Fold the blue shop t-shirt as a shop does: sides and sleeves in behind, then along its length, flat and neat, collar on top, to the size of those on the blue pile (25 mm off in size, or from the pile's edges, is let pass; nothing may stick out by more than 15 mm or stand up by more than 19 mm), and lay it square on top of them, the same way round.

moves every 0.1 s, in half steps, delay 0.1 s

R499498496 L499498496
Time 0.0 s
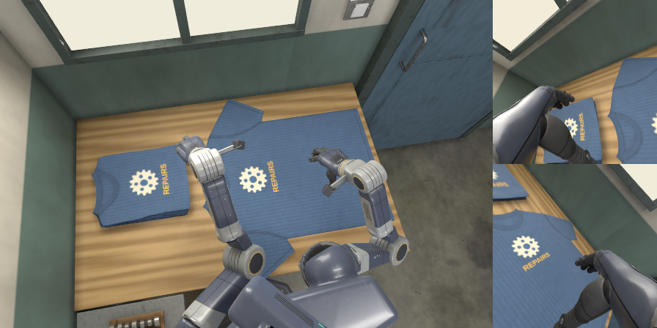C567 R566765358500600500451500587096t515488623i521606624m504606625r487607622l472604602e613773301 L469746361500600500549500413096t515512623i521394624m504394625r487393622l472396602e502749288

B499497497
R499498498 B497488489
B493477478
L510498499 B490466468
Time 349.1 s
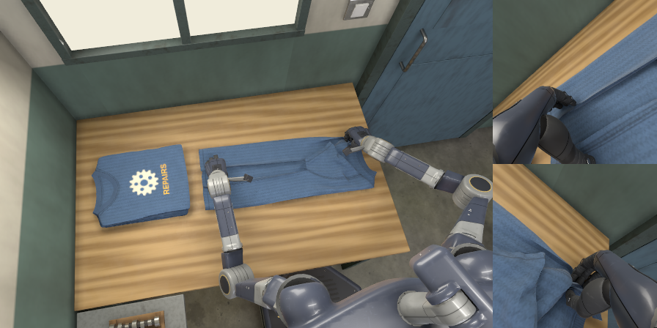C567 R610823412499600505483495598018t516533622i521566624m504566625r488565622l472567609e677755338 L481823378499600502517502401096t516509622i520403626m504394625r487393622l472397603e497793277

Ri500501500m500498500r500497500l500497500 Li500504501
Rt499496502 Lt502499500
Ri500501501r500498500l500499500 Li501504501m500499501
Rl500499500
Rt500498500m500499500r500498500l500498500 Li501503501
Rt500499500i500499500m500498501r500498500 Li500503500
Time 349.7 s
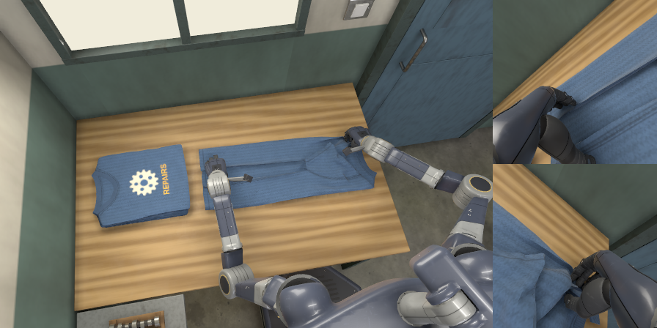C567 R610822412499600505482495598021t515529624i521567625m504565625r488561622l472564609e677755338 L481823378499600502517502401096t516509622i521403627m504393625r487393622l472397603e497793277

Rl500498500 Li500502500
Rt500499500 Li500501500
L501514496
Rr500499500
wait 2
Lm500500499
Lm500500499
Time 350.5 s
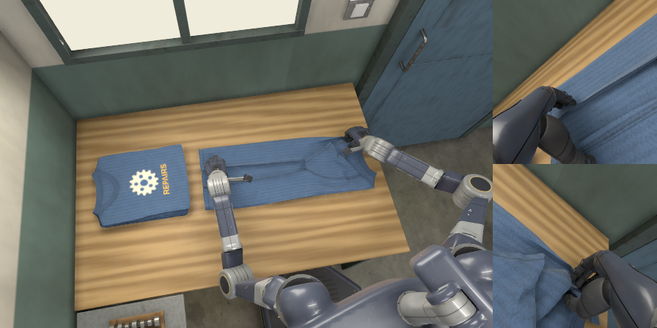C567 R610822412499600505482495598021t515529624i521566625m504564626r488559622l472562609e677755338 L481823378499600502517502401096t516509622i521402626m504393625r487393622l472397603e497793277

Lm500501500
Li500501500m500500501
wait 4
Lm500501500
Li500502500
Li500502501m500501501
hold
Li500503501
hold
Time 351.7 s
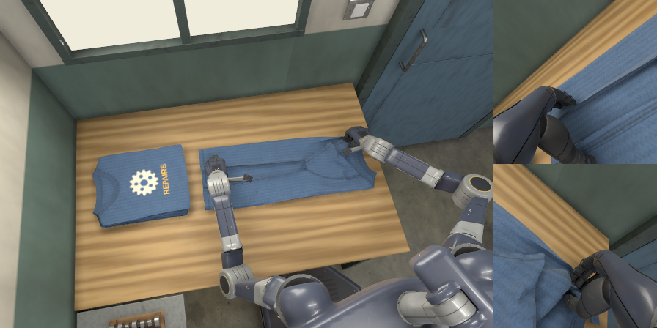C567 R610822412499600505482495598021t515529624i521566625m504563626r488559622l472562609e677755338 L481823378499600502517502401096t516509622i521403626m504393625r487393622l472397603e497793277

Li500501500
Lm499501500
L503516495
hold
Li500501500
Li501500500
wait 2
L501516498
Li500501500
Lt502499500
hold
Lm500501501
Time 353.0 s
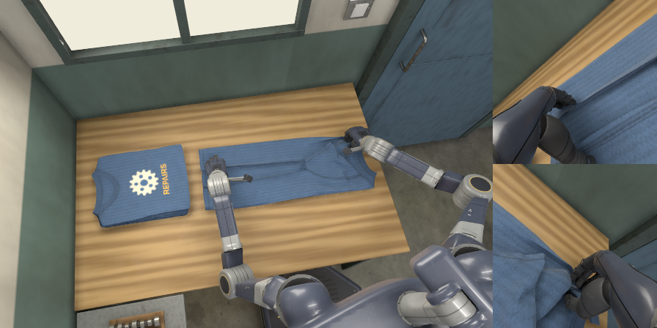C567 R610822412499600505482495598021t515529624i521566625m504563626r488559622l472562609e677755338 L481823378499600502517502401096t516509622i521402626m504393625r487393622l472397603e497793277

Li500502501
hold
Li500503501
hold
Li500501500
Lm500501500
hold
Lt502499501i501500500
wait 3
R500500500
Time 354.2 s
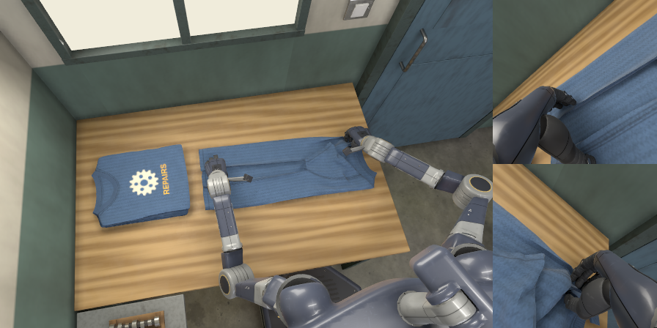C567 R610822412499600505482495598021t515529624i521566625m504563625r488559622l472562609e677755338 L481823378499600502517502401096t516509623i521402626m504394625r487393622l472397603e497793277

R500498500t500496501i500503500m500503500r500505501l500504501 Lt502499500
R499496498t500486501i501513501m500514501r500515501l498516502
R499496498t500477501i500521501m500518501r500528500l500527500
R499496498t500479500i500520500m500521500r500522500 Li500501500
Rm500515499r500513499l501514497
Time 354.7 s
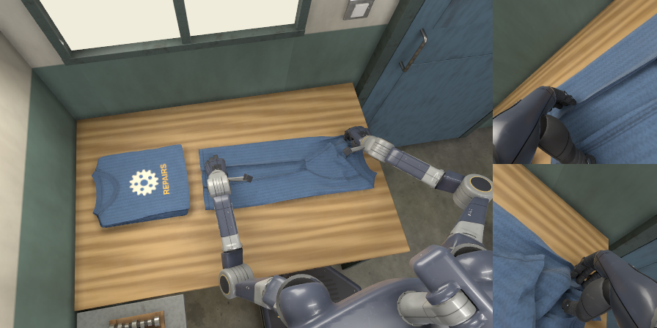C567 R610822412499600505483495598045t515517625i521578626m504575626r488574623l470578611e677755338 L481823378499600502517502401096t516509622i521402626m504394625r487393622l472397603e497793277

Rr500507499l501506498
hold
hold
hold
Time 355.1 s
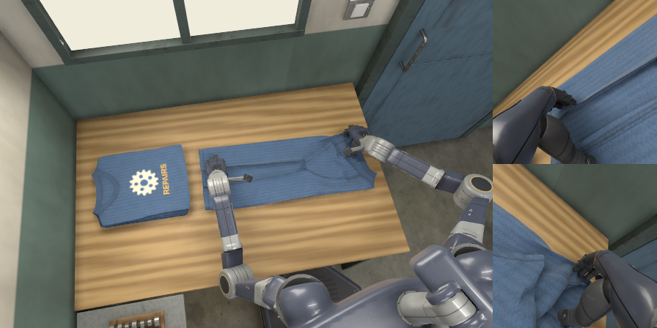C567 R610822412499600505483495598071t515504625i521590626m504590625r488590622l472592608e677755338 L481823378499600502517502401096t516509622i521402626m504394625r487393622l472397603e497793277

Li499502501
hold
hold
Li500502500
Li500501500
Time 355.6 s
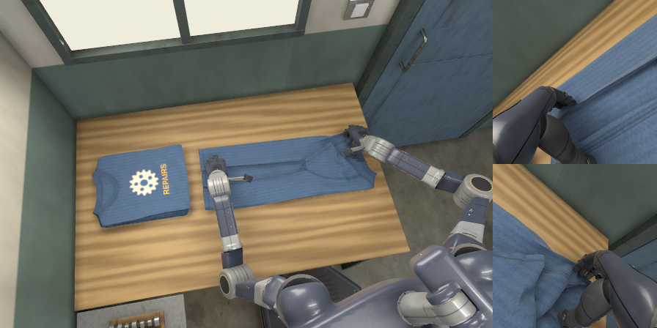C567 R610822412499600505483495598071t515504625i521590626m504590625r488590622l472593608e677755338 L481823378499600502517502401096t516509622i520403627m504394625r487393622l472397603e497793277

Lm500500501
Li500501500
Lt503499500i500501500
Li500501500
hold
Li500501500
hold
Rt500503500i500498500m500497500r500497500l500497501
R500496500t500511500i500489500m500488500r500488500l500489501 Li500502501
R500492500t500512500l500489501 Li500503501
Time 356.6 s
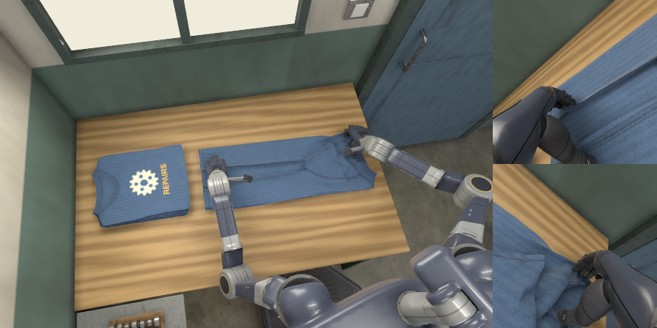C567 R610822412499600505483495598068t515505625i521589626m504588625r488589622l472590609e677755338 L481823378499600502517502401096t517509622i521402626m504394626r487393622l472397603e497793277

R500482500t500511500i500489500m500488500r500488500l500488500
R498474499t500510500i500488500m500489500r500489500l500489500e505482503
R498468499t500509500i500495500m500495500r500495500l500496500e503476505
R500464500t500503500i500494500m500495500r500495500l500496500
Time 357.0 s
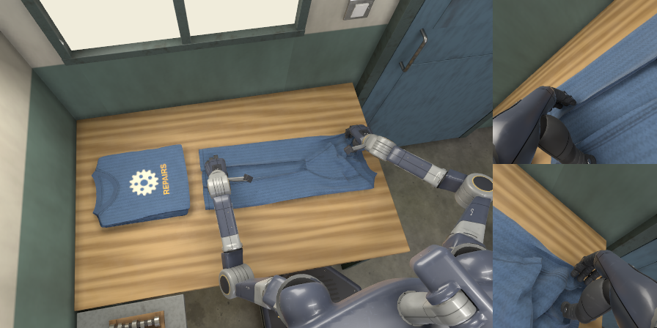C567 R610818412499600505482495598042t515518625i521575626m504574626r488575622l472576609e678753338 L481823378499600502517502401096t517509622i521403626m504394626r487393622l472397603e497793277

R503464497498500499500t500503500
R507466494t501510498i500492499m500495499 Lt502499501m501500500
R510468489498500499500t500502500i500499500m500499500
R512468484
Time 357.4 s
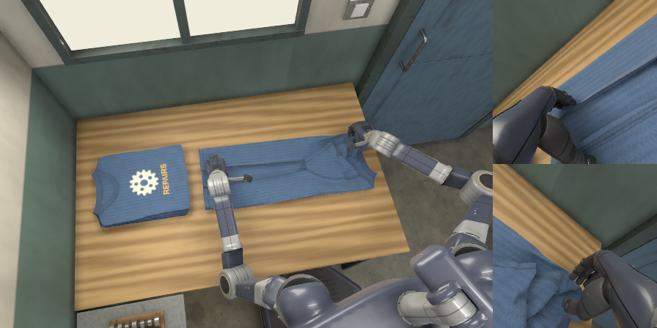C567 R611810411499600504483496598029t515525624i521569626m504569625r488570622l472572609e680748338 L481823378499600502517503401096t517509622i521403626m504394626r487393622l472397603e497793277

R518470481496500501500
R521472478 Lt501499500m500499500
R524474473498500499500e525478485 L503516495
R525476471498500499500
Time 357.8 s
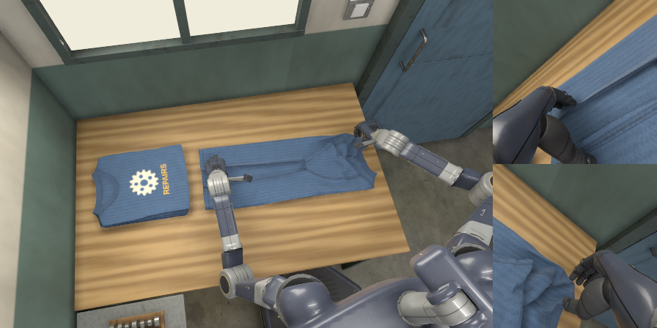C567 R615804407499600502483498598029t515525625i521569626m504569626r488570622l472572609e685745336 L481823378499600502517502401096t517509623i521403626m504394625r487393622l472397603e497793277

R526480473498500499500
R522486474
R516490481498500499500
R510492489
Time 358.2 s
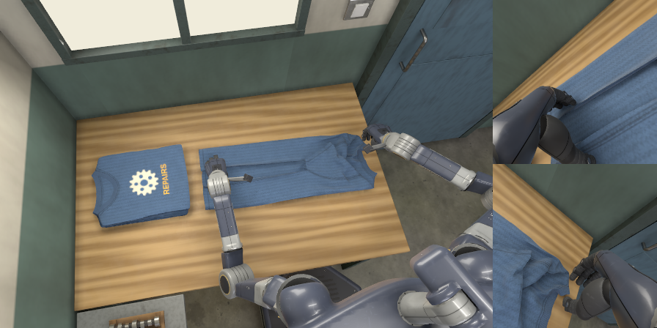C567 R620800401500600501483499598029t515524625i521569626m504569626r488570622l472572609e691742331 L481823378499600502517502401096t516509623i521402626m504394625r487393622l472397603e497793277

R503496495
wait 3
R499500498
hold
hold
Lt502500500
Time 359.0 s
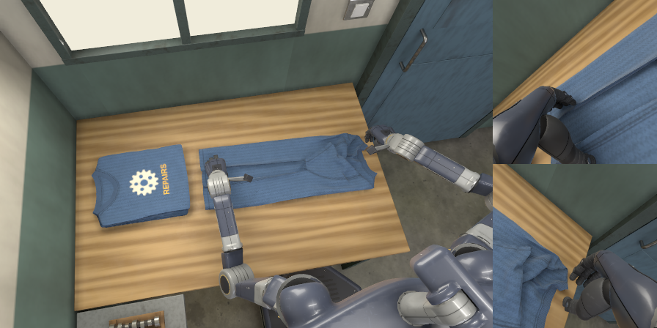C567 R622799400500600500483500598029t515524625i521569626m504569626r488570622l472572609e692741330 L481823378499600502517502401096t516509622i521402626m504394625r487393622l472397603e497793277

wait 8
R497500503t500505500i500494500m500494500r500495500l500495500
R494502508
R489506513t500505500i500493500m500494500r500494500l500495500
R486508518t500505500m500496500r500495500l500495500
R484512525t500509498i500494499m500497499r500497500
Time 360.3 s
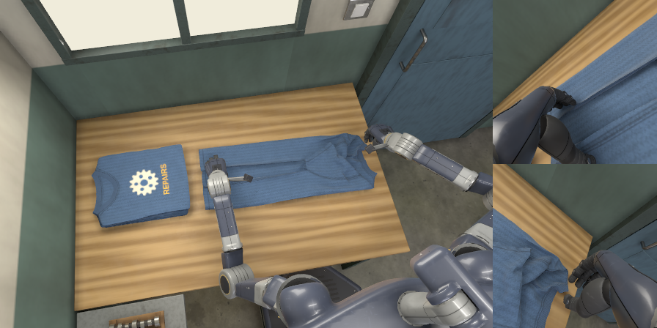C567 R621799401500600500483500598019t515529625i521563626m504563626r488565622l472567609e690742331 L481823378499600502517502401096t516509622i521402626m504394625r487393622l472397603e497793277

R480516528t500503500i500499500m500499500e476502521
R481520530 Lm499500500
R481522530
R482526525t500499500
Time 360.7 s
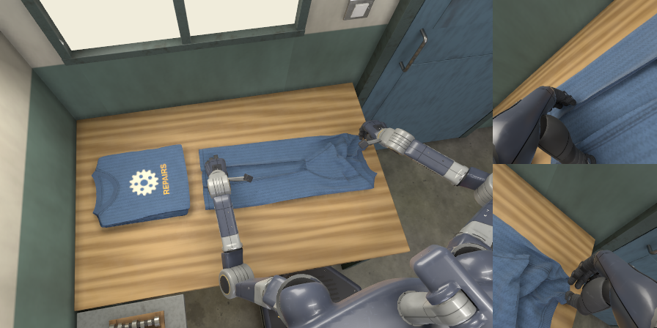C567 R617803408500600500483500598012t515534624i521560626m504561625r488562622l472564609e685743336 L481823378499600502517502401096t516509622i521402626m504394625r487393622l472397603e497793277

R483526523500500500500
R487528520 Lt502499500
R489528520
R490532517 Lm500500501
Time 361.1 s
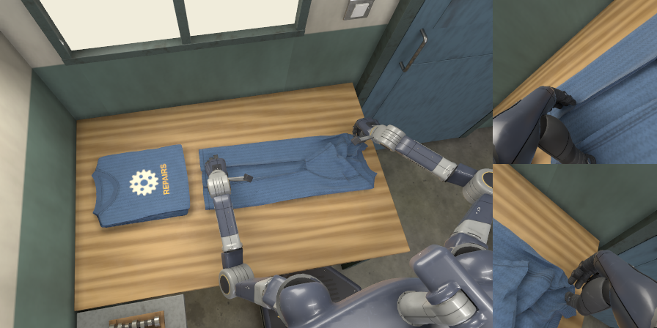C567 R613809413500600499483501598013t515533624i521561626m504561626r488562622l472564609e680747339 L481823378499600502517502401096t516509622i520403626m504394625r487393622l472397603e497793277

R491534515
R492534508e483512506
R495530505
R499526502 Li501503501m501500500
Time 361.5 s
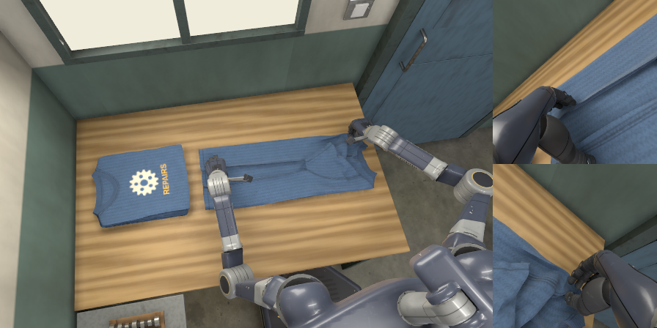C567 R612816416500600499483501598013t515533624i521561626m504561626r488562622l472564609e676750340 L481823378499600502517502401096t516509622i520402626m504394626r487393622l472397603e497793277

R500522500
R499516498
R498510499
R500506500 Li500502500
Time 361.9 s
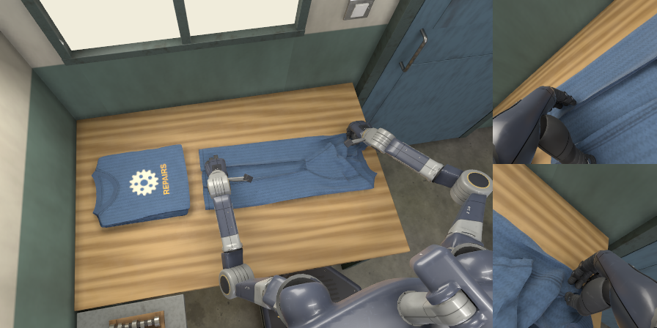C567 R611821417500600500483500598013t515533624i521561626m504561626r488562622l472564609e674753340 L481823378499600502517502401096t517509622i521403627m504393625r487393622l472397603e497793277

Li500501500
R500502500
R499502504
R498502509i500500499 Lm499500500
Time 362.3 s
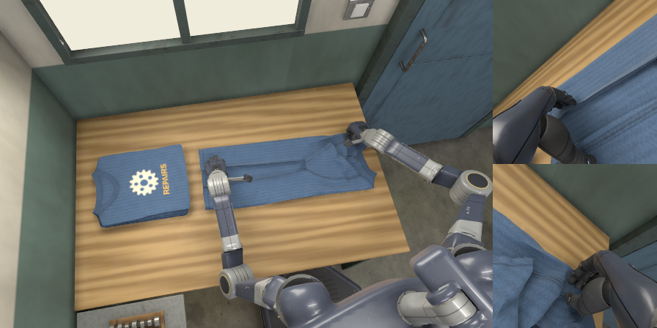C567 R611822417500600500483500598013t515533624i521561626m504561626r488562622l472564609e674753340 L481823378499600502517502401096t517509622i521402626m504393625r487393622l472397603e497793277

R497502511m501500500
R497500513
R497500513i501502501
R498500515m500501500
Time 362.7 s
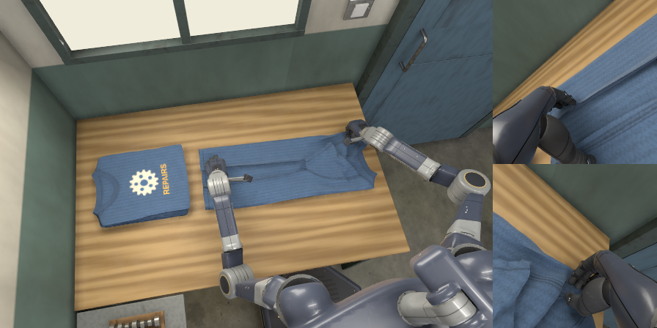C567 R611822419500600500483500599012t515533624i521560625m505560625r488562622l472564609e672753341 L481823378499600502517502401096t517509622i521402626m504393625r487393622l472397603e497793277

R498500515m500502500 Lm500501500
R497500513 Li500502500
R497500513
R498500509m499501500 Lm500501501
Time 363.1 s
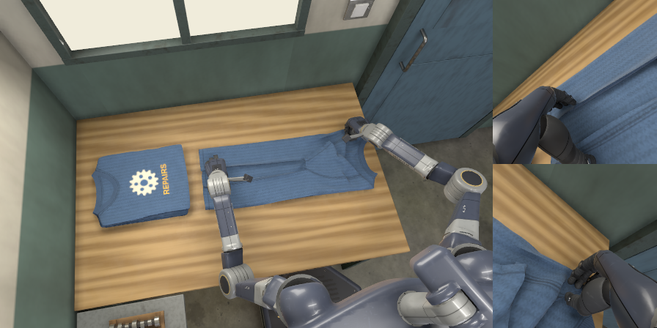C567 R611822423500600500483500598013t515533624i522560625m505561625r488562622l472564609e669753343 L481823378499600502517502401096t517509622i521402626m504393625r487393622l472397603e497793277

R499500504
R499500502i499502501m499501501 Lt501499500i500503501
Rm500500501 Li500504501
hold
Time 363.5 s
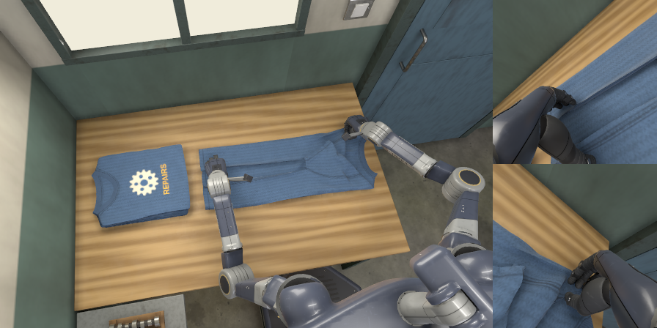C567 R610822424500600500483500598013t515533624i521561625m504562625r488562622l472564609e669753343 L481823378499600502517502401096t517509622i521402626m504394625r487393622l472397603e497793277

hold
Li500504501
hold
Ri500501500 Li500505501
hold
R500502500m500499500
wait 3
Ri501502500m501500500 Lm500500501
Rm501501500
hold
Rm500501500 Li500505501
Ri500501500 Lt501499501
hold
Rm499500500
hold
Ri499501501 Lm500499500
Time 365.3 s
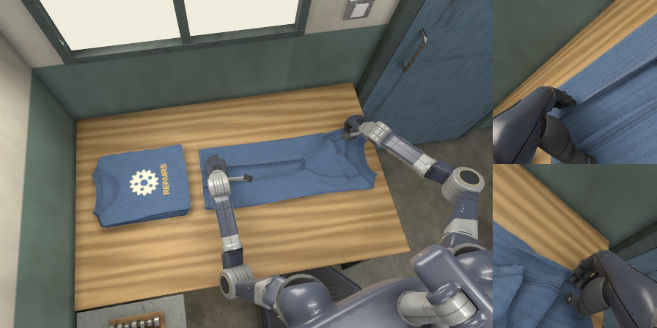C567 R610822424500600500483500598013t515533624i521561625m504561625r488562622l472564609e669753343 L481823378499600502517503401096t516509623i521403626m504394626r487393622l472397603e497793277

Rm500501500
Lt500499500m500499499
hold
hold
Rm500500501
hold
Ri501501500 Lt501499500
hold
Lm500500501
hold
Rm500501500
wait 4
Ri499501500
Ri499501501
hold
hold
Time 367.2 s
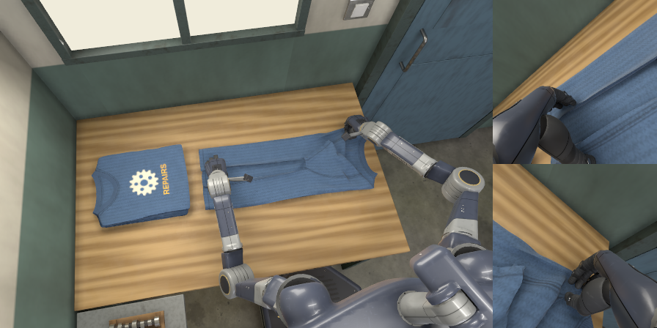C567 R610822424500600500483500598013t515533624i521561626m504561625r488562622l472564609e669753343 L481823378499600502517502401096t516509622i521403626m504394625r487393622l472397603e497793277

hold
Ri500501500
Lm500499500
hold
hold
Ri501501500 Li500504501
hold
Rm500501501
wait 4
Li500503500
hold
Ri499501500
Li500503501
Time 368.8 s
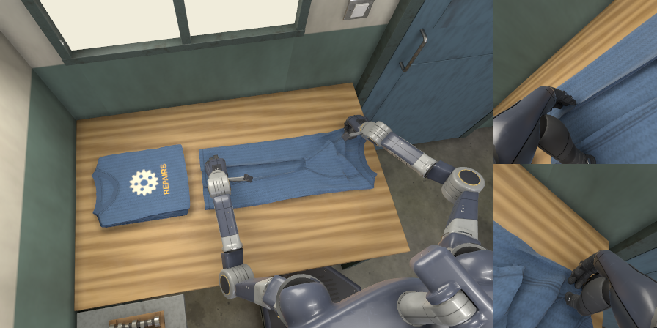C567 R610822424500600500483500598013t515533624i521561625m504561626r488562622l472564609e669753343 L481823378499600502517502401096t516509622i521402626m504393625r487393622l472397603e497793277

Li500504501m501500500
Rm500501500
hold
Li500505501
hold
Ri501501500
hold
hold
Ri500500501 Li500505501m500500501
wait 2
Lt500499500
Rm500500501 Li500505501
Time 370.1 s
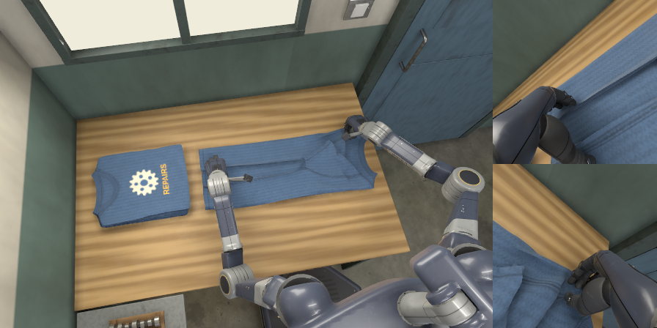C567 R610822424500600500483500598013t515533624i521560626m504561626r488562622l472564609e669753343 L481823378499600502517503401096t516509622i521403626m504394626r487393622l472397603e497793277

Rm500500501
R499500498i500501500m500500501 L501514496
Rm500500499 L501512496
R500498500m500500499 L501508496m500500499
R500494500 L501504496
R499490498i500501500e499490504 L501496496i500505501
R499488498 L503488495
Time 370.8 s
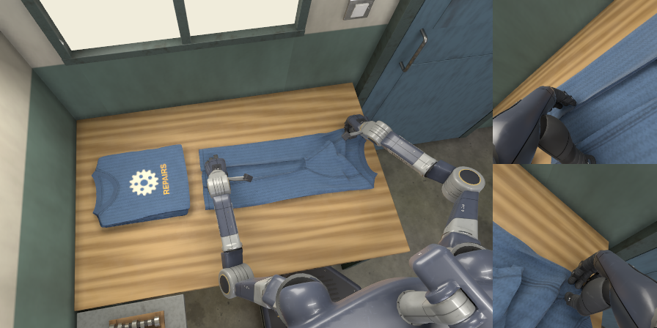C567 R610821424500600500483500599013t515533624i521561626m504561625r488562622l472564609e669752343 L481822378500600501517501401095t516509622i521404627m504394625r487393622l472397603e497793278

R499486498i500499500 L501480496t500500501
R499484498i500499500 L501472498t499503501i500499500m500500501
R501482498 L507468496498504501500i500490498
R501480498 L513464495498508501500t499502500i500488497
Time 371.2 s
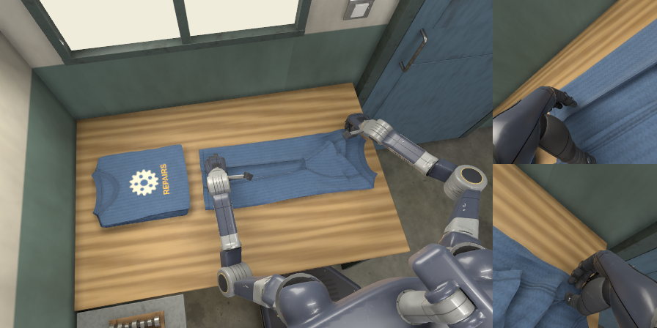C567 R610819424500600500483500598013t515533624i521561626m504561625r488562622l472564609e670751343 L481818377500600501517501401096t516511623i521406627m504394625r487393622l472397603e496792278

R499480498501498502500 L532458490498512499500i500490498
R499480496500496500500 L554456484498516499500t500501500
R503478495500490500500 L567460479498518501500
R504476493500486500500 L576468476498520499500
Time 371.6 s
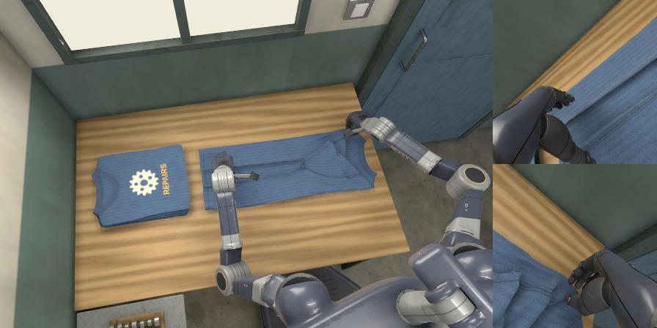C567 R610814424500600500479500598013t515533624i521561626m504561625r488562622l472564609e671749343 L492808374500600499505499400096t515512623i521396625m504394626r487393622l472397603e495791279

R507476488500482500500 L580476475498522499500e502502501
R506476484500480500500 L580482475500526500500e504502499
R508480483501482502500 L582486475499526498500e508506500
R506484482501482502500 L586488474499526498500
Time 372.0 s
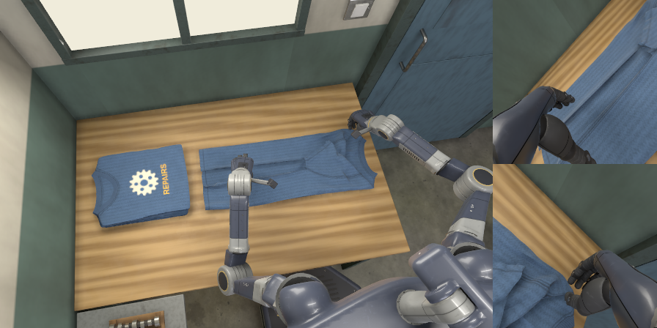C567 R611809421500600500467500594013t515533624i521561626m504561625r488562622l472564609e675748341 L507804370500600498489498401096t515512623i521396625m504394626r487393622l472397603e496792279

R506488484500480500500e514496492 L590490474500526500500
R507490486500476500500e513498493 L594492473500528500500
R507494488500474500500e512504491 L594492473500528500500
R505496488500474500500e508510492 L596492473500526500500
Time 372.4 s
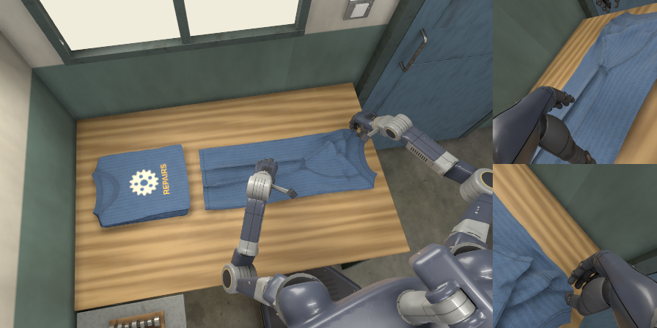C567 R613807418500600500450500586013t515533624i521561626m504561625r488562622l472564609e680747339 L530802364499600499466498406096t515512623i521396625m504394626r488393622l472397603e500794280

R505496488500474500500e505510495 L597492475498526499500
R507496486500472500500e505510495 L597494475498526499500
R507496488500472500500 L595496477500526500500
R507498488500474500500 L594496480502526499500
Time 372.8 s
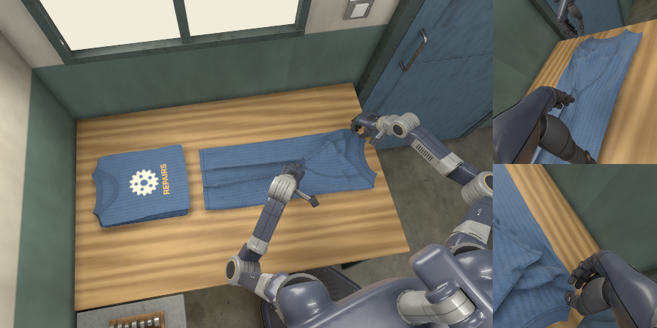C567 R614806416500600500435500576013t515533624i521561626m504561625r488562622l472564609e681749337 L549801359499600498450497413096t515512623i521396625m504394626r487393622l472397603e502794284

R505498486500474500500 L591496483501526498500
R505496486500472500500 L587498486499526498500
R505496488500472500500 L583500487500524500500
R507498488498474501500 L584502489500522500500e519484541
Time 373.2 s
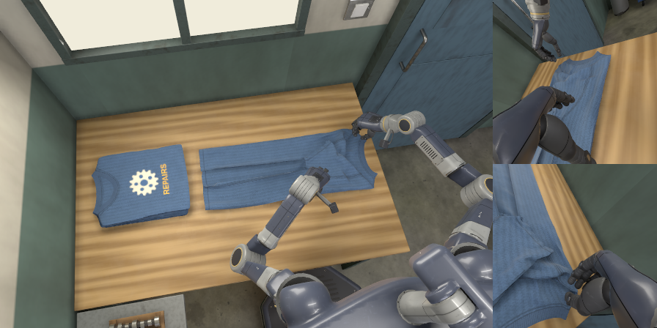C567 R616806414500600500420500561013t515533624i521561626m504561625r488562622l472564609e682751336 L569801356499600498434498425096t515512623i521396625m504394626r487393622l472397603e506792292

R505498488498474501500 L584502489499520498500e521482542
R505496488500472500500 L582502489499520498500
R505496488500472500500 L580502490501522498500
R507496488500474500500 L580504492502522499500
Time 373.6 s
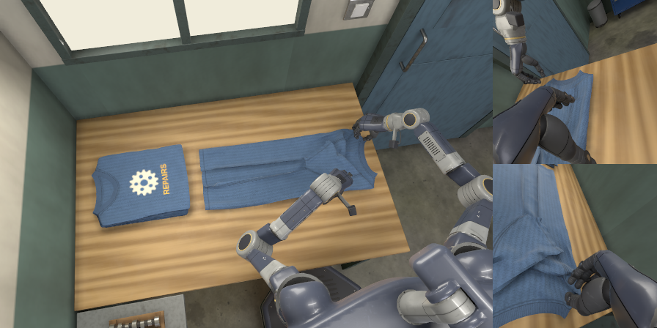C567 R617806412499600500410500543013t515533624i521561626m504561625r488562622l472564609e681753336 L588801354498600498423498437096t515512623i521396625m504394626r487393622l472397603e511789301

R507498488500474500500e490496509 L580506492500522500500
R505498488500472500500 L579506492499522498500
R505498488499474498500 L577506494501520498500
R505498488499476498500 L573508495502520499500
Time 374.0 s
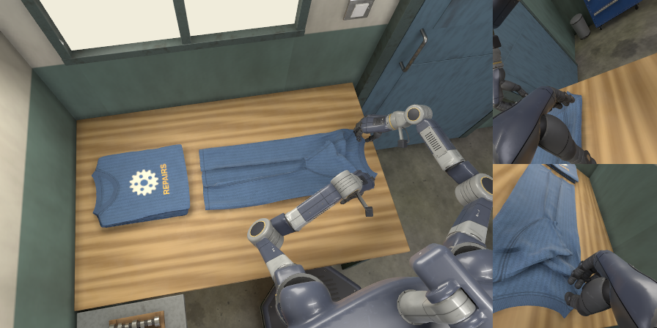C567 R619805409499600499403499523013t515533624i521561626m504561625r488562622l472564609e679753337 L606803353498600498413497451096t515512623i521396625m504394626r487393622l472397603e520785310

R506496490500476500500 L567508495502518499500
R504496491500478500500 L561506497499516498500e535480522
R504498491500482500500 L553506497499514498500e532480519
R504498491500484500500 L545506499501514498500
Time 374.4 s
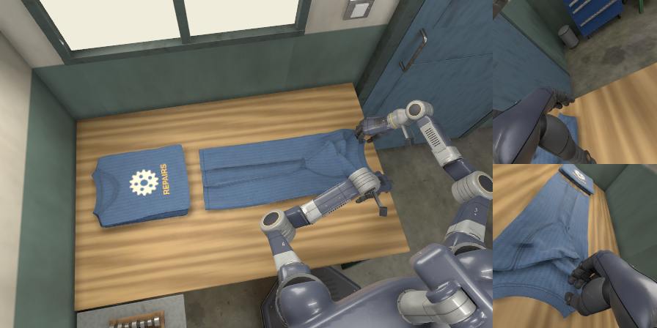C567 R620805408500600499400500506013t515533624i521561626m504561625r488562622l472564609e676752339 L621805353498600498407497463096t515512623i521396625m504394626r487393622l472397603e529780316

R502498493500486500500 L539506498501512498500
R500498494500488500500 L533504500502510499500
R500498494500490500500 L527504499500508500500
R501498496501492498500 L520502499499506498500
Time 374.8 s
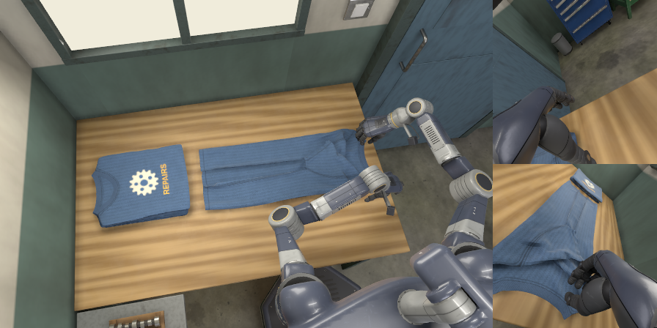C567 R621805407499600499400499496013t515533624i521561626m504561625r488562622l472564609e675752340 L629806353498600499404498471096t515512623i521396625m504394626r487393622l472397603e536777319

R501498496501494498500 L514502498
R499500496500496500500 L508502498502502499500
hold
L499498498500500500500
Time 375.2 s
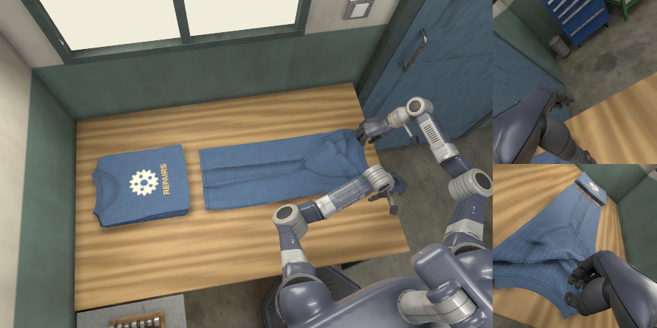C567 R621805407500600500400500492013t515533624i521561626m504561625r488562622l472564609e674752341 L632807353498600499404498474096t515512623i521396625m504394626r487393622l472397603e539776319

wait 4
R499496496 L497500497
L495500497
L495500497
hold
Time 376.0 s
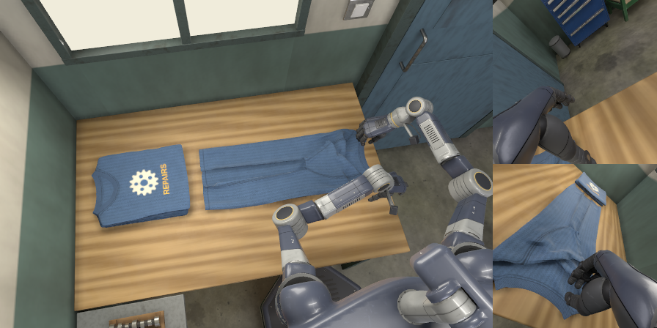C567 R621805406500600500400500492013t515533624i521561626m504561625r488562622l472564609e674752341 L632807353498600499404498473096t515512623i521396625m504394626r487393622l472397603e539776319

hold
hold
B505501500
B516502500
B529504500
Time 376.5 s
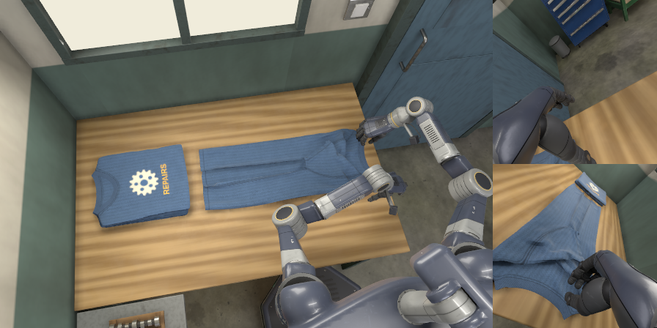C567 R621805407500600500400500492013t515533624i521561626m504561625r488562622l472564609e673752344 L631807354498600499404498473096t515512623i521396625m504394626r488393622l472397603e538776322

B537506500
B538506499
B532504499
B520503500
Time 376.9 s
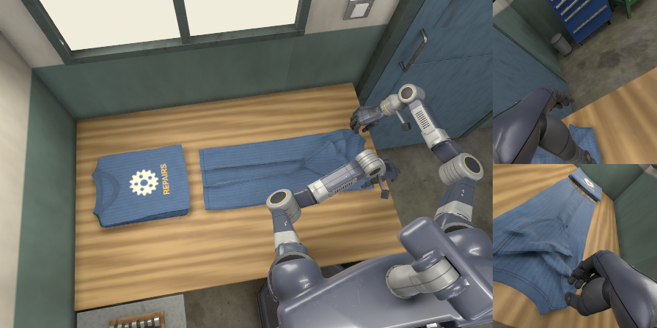C567 R616806422500600499400500492013t515533624i521561626m504561625r488562622l472564609e668752356 L627807368498600499404498474096t515512623i521396625m504394626r487393622l472397603e534776334

hold
hold
hold
hold
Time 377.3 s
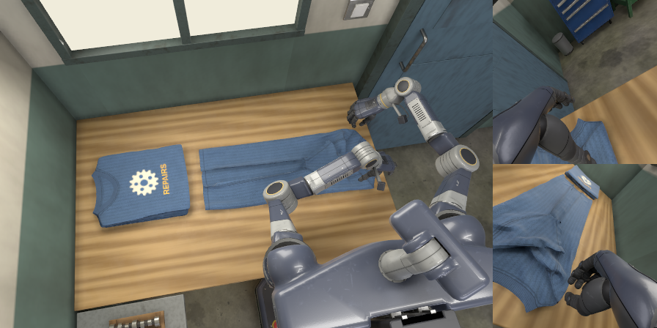C567 R615805425500600500400500492013t515533624i521561626m504561625r488562622l472564609e668752360 L626807372498600499404498474096t515512623i521396625m504394626r487393622l472397603e532776339

hold
hold
hold
hold
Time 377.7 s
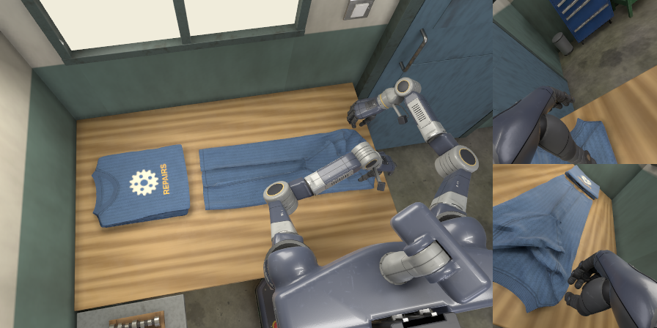C567 R615805426500600499400500492013t515533624i521561626m504561625r488562622l472564609e667752360 L625807373498600499404498474096t515512623i521396625m504394626r487393622l472397603e532776339

hold
hold
Rt500493500i500507500m500507500r500506500l500506500 Lt500494502i500506501m500507500r500507500l500506503
R498500499t500485500i500515500m500514500r500510500l500511500 L498500499t500488502i500512501m500512500r500512500l500510505
